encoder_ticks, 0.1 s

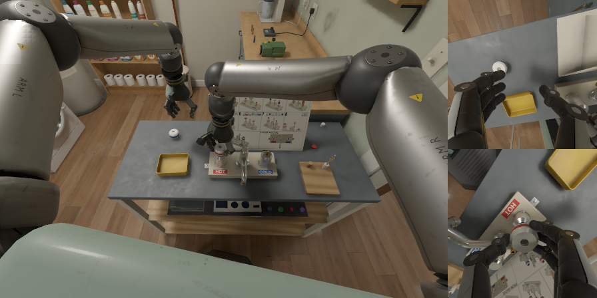R joints 100 -7 -110 76 -69 13 118, 523 106 138, 3 4 -100, 55 83 5, 41, tips 0 -27 145, 23 20 145, 0 31 147, -23 22 145. L joints 108 27 -130 67 -66 26 -146, 660 297 165, 1 0 -100, -11 -99 0, 58, tips 0 39 145, 23 -37 146, 0 -37 147, -23 -37 146. Torso joints 760. Base. Head 11 53. Camera 129 16 678, 59 11 -80, 19 -98 0
3188,1972,801,2917,1258,2192,3387,41,0,-27,145,23,20,145,0,31,147,-23,22,145,3278,2359,572,2809,1296,2347,383,58,0,39,145,23,-37,146,0,-37,147,-23,-37,146,760,0,0,2048,2174,2652

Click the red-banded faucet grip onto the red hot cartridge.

3181,1971,798,2915,1261,2186,3386,26,0,-5,137,23,13,143,0,9,141,-23,12,142,3278,2359,572,2809,1296,2347,384,58,0,39,145,23,-37,146,0,-37,147,-23,-37,146,760,0,0,2048,2173,2652
